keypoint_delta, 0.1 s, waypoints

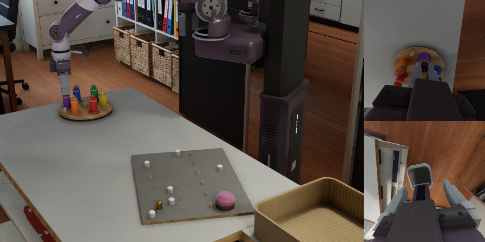R 24 572 2294, 0 100 0, 50 0 86, 94. L -434 701 1928, 1 100 0, -27 0 96, 18. Base. Camera 789, 0 39 92, 100 1 0

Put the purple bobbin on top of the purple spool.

R501500500499499499499500499 L500504500504500483494500518 B500500500
